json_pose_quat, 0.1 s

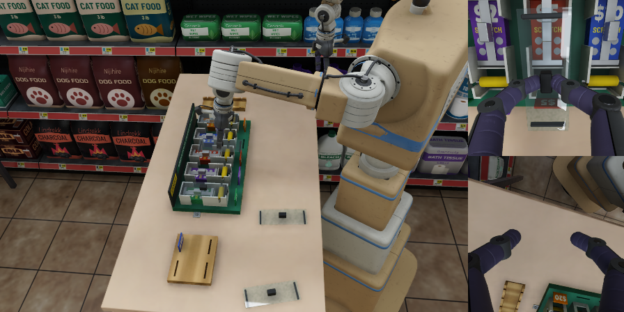R 326 -189 177, 0 0 -100, -70 71 0, 54, tips 0 -36 146, 0 35 146. L 464 243 111, 12 8 -99, 53 -85 0, 6, tips 0 12 145, 0 -11 146. Base. Camera -189 956 1051, 44 -53 -72, -80 -59 -6
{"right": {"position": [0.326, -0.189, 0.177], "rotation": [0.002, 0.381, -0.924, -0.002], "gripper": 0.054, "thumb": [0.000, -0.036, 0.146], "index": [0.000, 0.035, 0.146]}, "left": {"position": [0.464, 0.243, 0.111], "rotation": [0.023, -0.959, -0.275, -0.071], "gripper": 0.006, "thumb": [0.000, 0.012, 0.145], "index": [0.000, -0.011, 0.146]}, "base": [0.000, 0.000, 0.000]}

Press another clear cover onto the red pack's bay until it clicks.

{"right": {"thumb": [0.000, -0.035, 0.146], "index": [0.000, 0.036, 0.146]}, "left": {"position": [0.491, 0.256, 0.099], "rotation": [0.018, -0.962, -0.261, -0.076], "gripper": 0.000, "thumb": [0.000, -0.012, 0.132], "index": [0.000, 0.024, 0.123]}}
